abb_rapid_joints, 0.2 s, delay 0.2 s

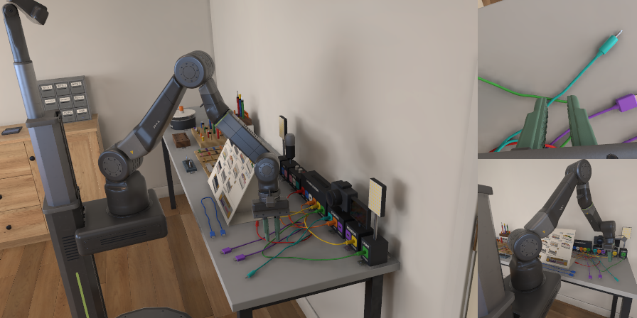R joints 34 51 85 -12 41 80, 458 -379 893, -3 -15 -99, -97 25 -1, 20. Torso joints 513. Base. Camera 25 -1458 1619, 28 89 -37, 94 -33 -7
MoveAbsJ [33.7,51.4,85.0,-12.1,40.9,80.1], vmax, fine, tool0;
g_MoveTo 20.2;
Set_torso [513.4];
Set_base [0.0,0.0,0.0];

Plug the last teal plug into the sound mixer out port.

MoveAbsJ [40.4,52.5,87.4,-15.2,42.1,109.7], vmax, fine, tool0;
Set_base [-0.1,0.0,0.0];
